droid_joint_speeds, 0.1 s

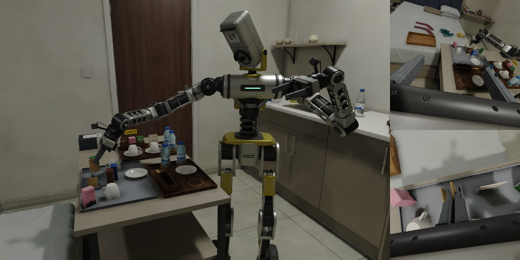R joints 3 63 10 73 -144 67 46, 400 -706 131, 28 -51 -82, -88 -48 0, 3. L joints 48 37 -15 117 -81 73 -13, 426 84 446, 24 -93 -29, -96 -27 7, 110. Torso joints 476. Base. Camera 1488 -104 587, -96 -13 -26, -13 99 -1

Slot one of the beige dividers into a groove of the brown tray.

[-0.36, -0.14, 0.30, 0.93, -0.23, 0.58, 0.48, 1.00, 0.01, 0.00, -0.01, -0.01, 0.00, 0.00, 0.00, 0.00, -0.001, 0.000, 0.000, 0.00]
